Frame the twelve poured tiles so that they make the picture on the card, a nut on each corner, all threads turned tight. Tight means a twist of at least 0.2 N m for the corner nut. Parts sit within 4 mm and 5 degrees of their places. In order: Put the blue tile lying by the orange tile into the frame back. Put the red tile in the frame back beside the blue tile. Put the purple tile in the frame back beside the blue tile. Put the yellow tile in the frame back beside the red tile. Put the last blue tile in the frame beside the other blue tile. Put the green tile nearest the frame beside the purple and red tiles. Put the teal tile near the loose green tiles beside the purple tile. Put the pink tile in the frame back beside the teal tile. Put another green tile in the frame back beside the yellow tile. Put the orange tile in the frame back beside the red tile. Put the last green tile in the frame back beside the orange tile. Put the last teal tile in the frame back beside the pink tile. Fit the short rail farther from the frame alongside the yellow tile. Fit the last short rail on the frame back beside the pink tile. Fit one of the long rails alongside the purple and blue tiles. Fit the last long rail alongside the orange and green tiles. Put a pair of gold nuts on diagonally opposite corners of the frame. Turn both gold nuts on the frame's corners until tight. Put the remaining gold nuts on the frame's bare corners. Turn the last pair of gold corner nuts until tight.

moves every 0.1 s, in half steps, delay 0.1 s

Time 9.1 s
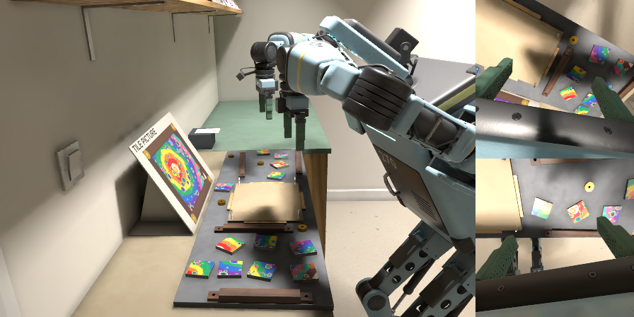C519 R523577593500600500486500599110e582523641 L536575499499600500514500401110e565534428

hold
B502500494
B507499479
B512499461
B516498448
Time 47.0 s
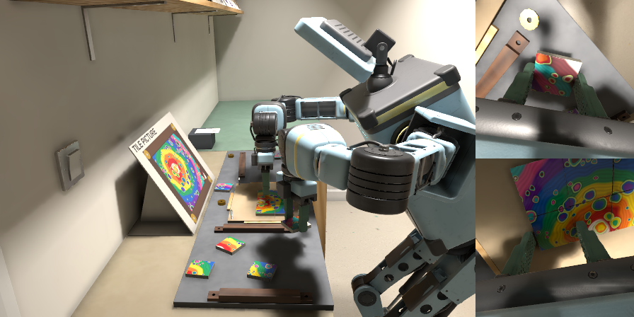C519 R518625537497599488494487401061e541578619 L533620472500600500547500411054e555559398

R453478541504506498500 L501500605501462501500
R438492554507508498500 L501500605503462500500
R430500560508508497500 L499500603503462500500e447482598
R427502563508510497500 L500500602500462500500
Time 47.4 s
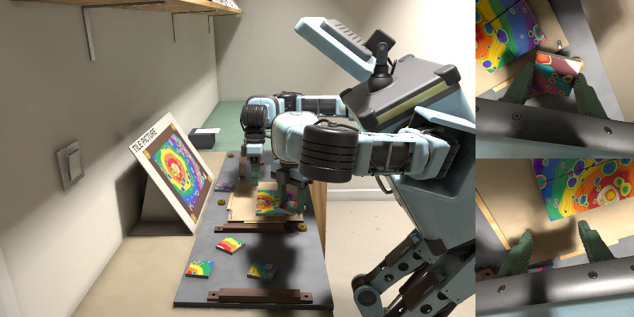C519 R507620547498600492489492401062e542575621 L533620498500600500572500431054e536553424

R428502565508510500500 L502498603500462500500
R430502563508510500500 L502498603501462501500
R438502554508508500500e497488492 L502500603501462501500e479490601
R449502545508506500500 L500500602503462500500e486492602
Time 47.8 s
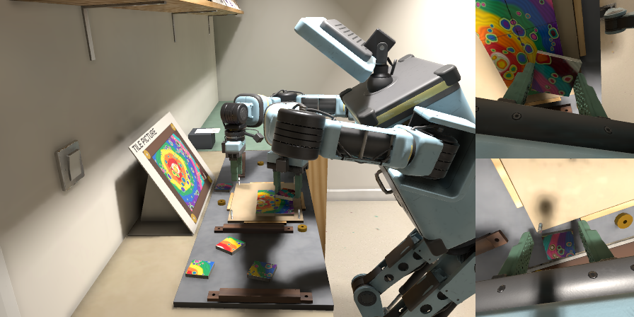C519 R491621560499600498481498402062e541573620 L533620520499600500589500455054e528551447

R460500534506504500500 L500498602503464500500e492498599
R472500524503504500500 L502500600500464500500e497500596
R486498512 L500506591500468500500e503502590
L501514575501472501500
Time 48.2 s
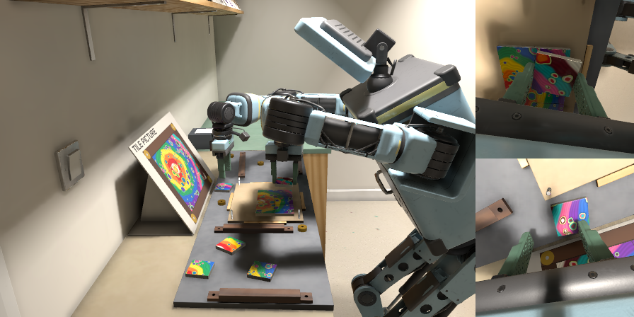C519 R484620566500600501478501402062e541572618 L533620539500600500597500478054e527550464

L501522545501482501500
L499526518
L499518504
hold
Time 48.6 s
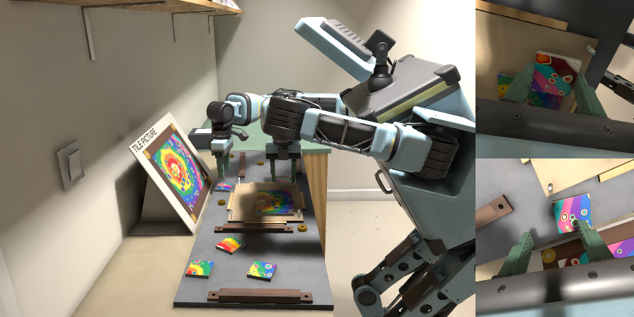C519 R483620567500600501478501402062e541572618 L533624550500600500600500491054e528553475

R500500500 L501500499500500500500
hold
hold
hold
L499512499
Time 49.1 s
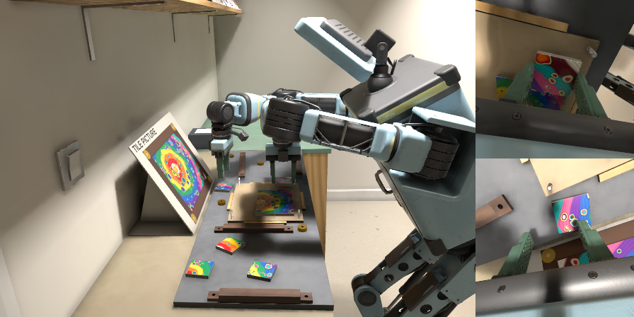C519 R483620567499600501478501402062e541572619 L533625550499600500600501491054e528553475

L499524499501498499500
L499524499
L498516496
R500500500 L500510497
